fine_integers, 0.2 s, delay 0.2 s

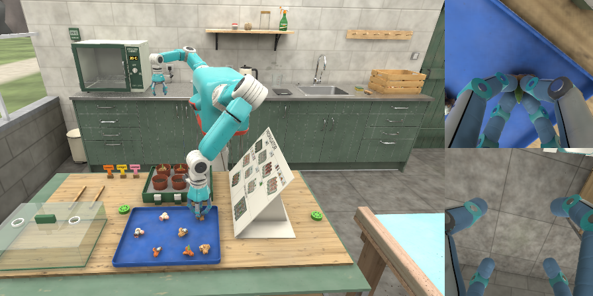R 326 -394 246, 0 -1 -100, 64 77 0, 80, tips 0 -46 123, 46 0 123, 0 47 123, -47 0 123. L 209 626 47, 0 -1 -100, -31 -95 1, 9, tips 0 11 123, 11 0 124, 0 -11 124, -13 0 123. Base. Camera 306 1380 692, -21 -87 -45, -97 22 2
32633,-39435,24561,10759,29499,-82,7960,0,-4648,12305,4648,0,12290,0,4652,12315,-4653,0,12309,20899,62615,4672,30944,-5001,-57,888,0,1116,12343,1125,0,12388,0,-1112,12389,-1290,0,12335,0,0,0

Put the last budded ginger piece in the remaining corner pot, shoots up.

32663,-39427,24551,10759,29501,-85,7954,0,-4696,12303,4680,0,12291,0,4623,12308,-4627,0,12301,20948,62656,4655,30949,-4995,-59,0,0,646,12208,605,0,12195,0,-551,12220,-776,0,12173,5,0,0
